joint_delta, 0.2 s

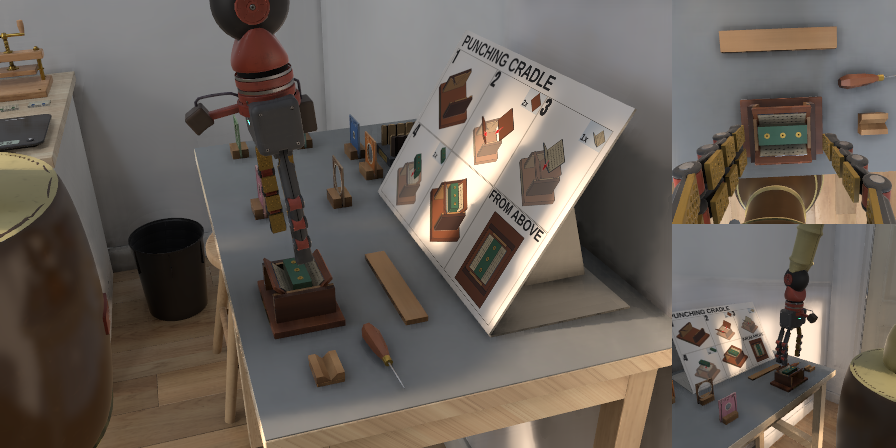R joints 8 10 27 123 -2 14 -5, 443 -55 109, 10 -2 -100, -2 -100 2, 81. Torso joints 254. Camera 298 -777 509, 23 85 -47, 96 -29 -4

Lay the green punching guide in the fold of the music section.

R500439510549486424514520
